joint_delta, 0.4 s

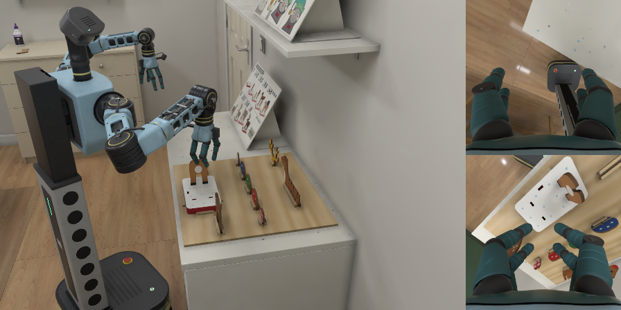R joints 92 118 -75 132 102 -103 -10, 258 -439 185, 0 3 -100, 91 41 1, 32, tips 19 -24 131, 19 24 131, -19 24 131, -19 -24 131. L joints 114 60 -100 103 -76 98 -48, 459 278 218, 0 0 -100, 0 -100 0, 112, tips 19 66 131, 19 -66 131, -19 -66 131, -19 66 131. Torso joints 661. Base. Camera -449 -1502 878, 54 70 -47, 78 -62 -2

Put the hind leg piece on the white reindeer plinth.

R443585508384463528711501t500499500i500500500m500500500r500500500 L502499499499501500500500 B500500500
